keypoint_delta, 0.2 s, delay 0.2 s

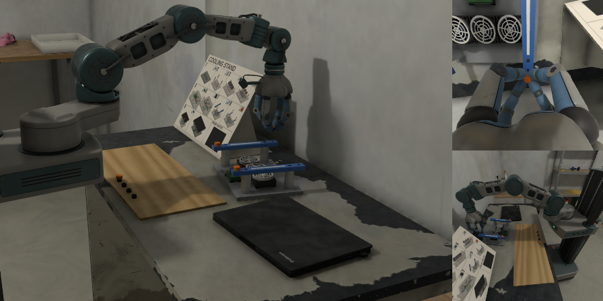R 145 508 1763, 0 100 0, 50 0 86, 13, tips 0 -17 155, 16 0 156, 0 15 156, -16 0 156. Base. Camera 641, 0 32 95, 100 -1 0

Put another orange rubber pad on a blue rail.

R501508501507499512494499489t500505497i490499495m500490495r512499494 B500500500
